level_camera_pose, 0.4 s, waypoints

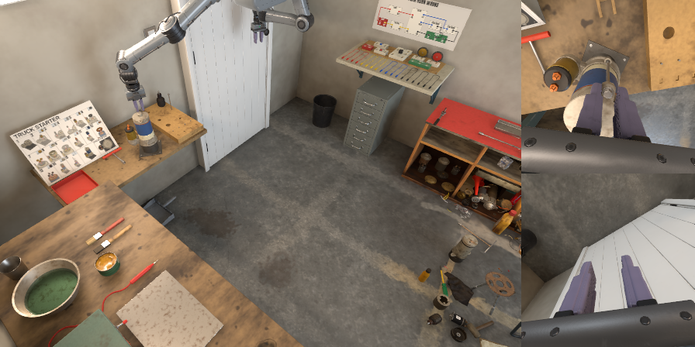R -5 948 2234, 0 100 0, -87 0 -49, 35. L -654 1011 1482, 0 100 0, 89 0 45, 19. Base. Camera 1266, 1 72 70, 100 -1 0
R499737808500600500413500451035 L336753621500600500589500545019 B500500500

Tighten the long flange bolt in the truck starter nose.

L336753621500600500565500576018
